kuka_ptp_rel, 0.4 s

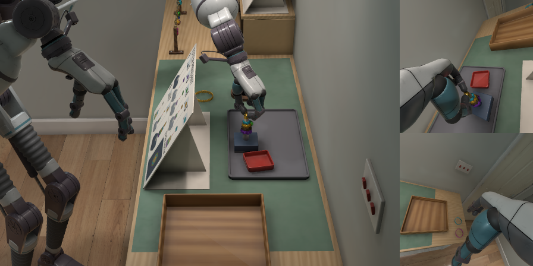R joints 104 58 -46 108 -113 97 -141, 729 -328 420, 0 0 -100, 100 0 0, 119, tips 21 -14 152, 30 130 154, 6 130 155. L joints 128 56 -117 103 67 -42 44, 785 269 115, -1 0 -100, -96 27 1, 1, tips 23 -42 133, 27 -72 135, 9 -56 80. Torso joints 449. Base. Camera 1518 -1172 1150, -44 70 -56, 85 52 -2

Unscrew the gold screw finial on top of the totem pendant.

R: PTP_REL {A1 0.08, A2 -0.11, A3 -0.03, A4 -0.06, A5 -0.05, A6 0.07, A7 0.01}
L: PTP_REL {A1 -4.78, A2 -5.36, A3 6.45, A4 2.25, A5 -11.70, A6 -29.61, A7 43.40}
L: GRIP(0.0)
